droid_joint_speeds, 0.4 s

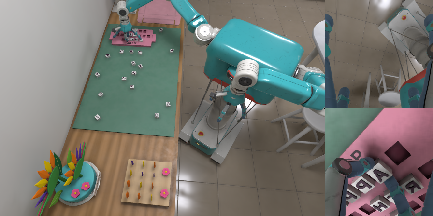R joints 70 128 -109 78 -54 64 -79, 148 -773 36, 1 1 -100, -85 -53 -1, 22, tips 0 -17 124, 92 0 112, 0 19 124, -89 0 114. L joints 124 37 -78 83 -58 97 -16, 417 34 271, 0 0 -100, 0 -100 0, 126, tips 0 73 123, 73 0 123, 0 -73 123, -73 0 123. Torso joints 338. Base. Camera 929 49 983, -42 -28 -86, -58 82 2

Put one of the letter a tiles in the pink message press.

[0.00, 0.00, 0.00, 0.00, 0.00, 0.00, 0.00, 0.75, 0.000, -0.018, 0.002, 0.000, 0.000, 0.000, 0.000, 0.015, 0.002, 0.000, 0.000, 0.000, 0.00, 0.00, 0.00, 0.00, 0.00, 0.00, 0.00, 0.00, 0.000, 0.000, 0.000, 0.000, 0.000, 0.000, 0.000, 0.000, 0.000, 0.000, 0.000, 0.000, 0.000, 0.000, 0.000, 0.000]
